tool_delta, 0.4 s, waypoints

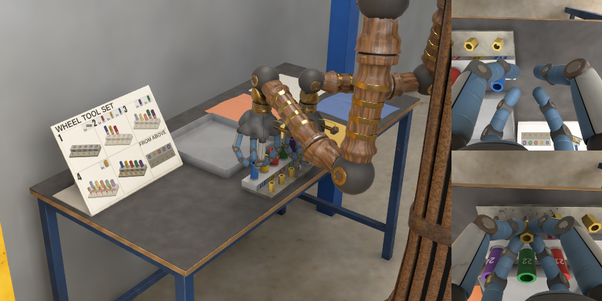R 252 1099 2013, -6 100 6, -99 -5 -14, 15, tips 0 -17 178, 17 0 178, 0 17 178, -17 0 178. L 90 1023 1841, -8 100 4, 13 5 -99, 36, tips 0 28 179, 28 0 179, 0 -28 179, -28 0 179. Base. Camera 1166, 0 47 88, 100 0 0

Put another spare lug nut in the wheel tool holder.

R500499502499500500485t500509495i485497492m500488493r514500493 L500500500500500500499t500500500i500500500m500500500r500500500 B500500500
